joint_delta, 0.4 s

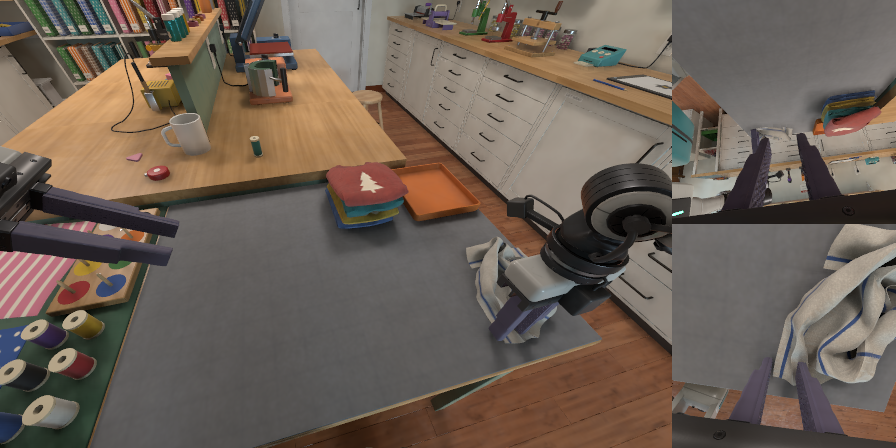R joints 85 73 -87 131 -89 92 44, 317 -289 840, -7 -1 -100, 25 -97 -1, 32. L joints 109 96 -94 127 137 -64 -49, 348 210 1027, 20 -79 -57, 97 25 0, 35. Torso joints 288. Base. Head 0 46. Camera 151 0 1258, 70 0 -72, 0 -100 0

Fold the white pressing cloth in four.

R497501498500496496499499 B500500500 E500501
